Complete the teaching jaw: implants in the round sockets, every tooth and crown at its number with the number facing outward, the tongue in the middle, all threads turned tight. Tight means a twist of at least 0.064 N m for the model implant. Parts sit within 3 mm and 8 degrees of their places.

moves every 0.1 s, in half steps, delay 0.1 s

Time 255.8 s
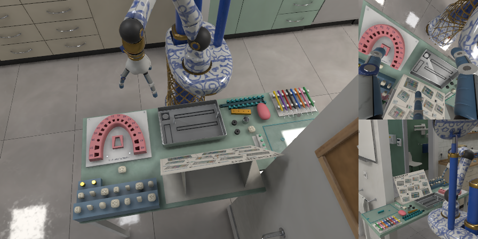C560 R464697405499600499598501521142t500418647i571541647m429541647e492629482

hold
B500498500
B500493500
B499486500
B499479500
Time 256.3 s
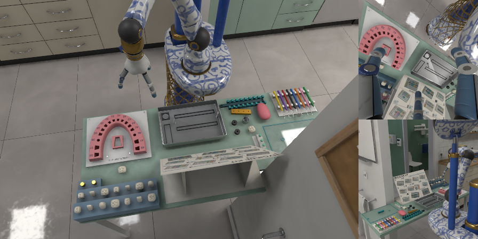C560 R461697404499600499598501521142t500418647i571541647m429541647e488629481

B499473500
B498466500
B498462500
B498458500
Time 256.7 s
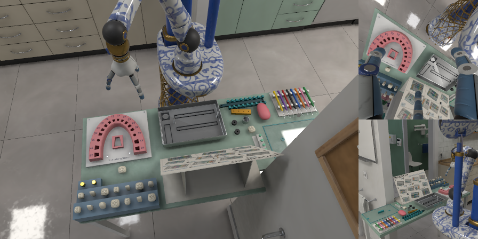C560 R446697402499600499598501521142t500418647i571541647m429541647e474629479

B498454500
B498451500
B497450500
B497450500
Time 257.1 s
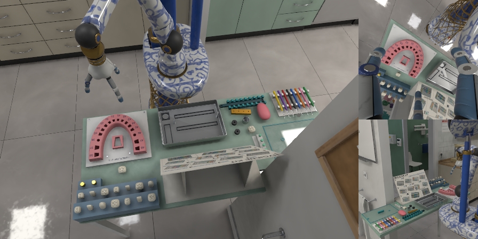C560 R425697398499600499598501521142t500418647i571541647m429541647e453629475

B498451500
B498454500
B498456500
B498460500
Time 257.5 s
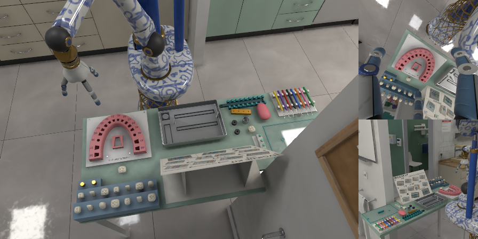C560 R405697395499600499598501521142t500418647i571541647m429541647e433629472

B498465500
B499470500
B499477500
B499483500
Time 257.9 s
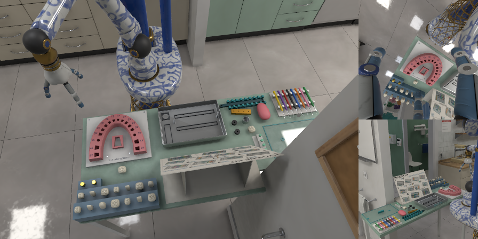C560 R392697392499600499598501521142t500418647i571541647m429541647e420629469

B500491500
hold
hold
hold
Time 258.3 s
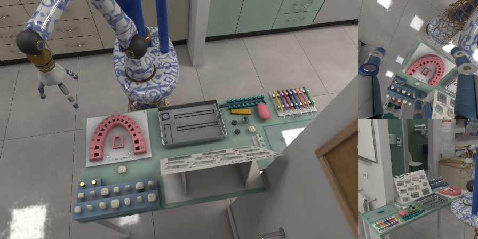C560 R390697392499600499598501521142t500418647i571541647m429541647e417629469

hold
hold
hold
R508506489498502501500
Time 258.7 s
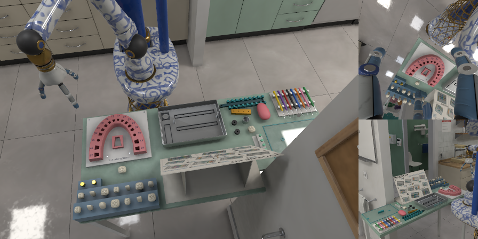C560 R390697392499600499598501521142t500418647i571541647m429541647e417629469

R517512476497504499500
R529518460495506498500
R539526449492510497500
R550534434487516497500
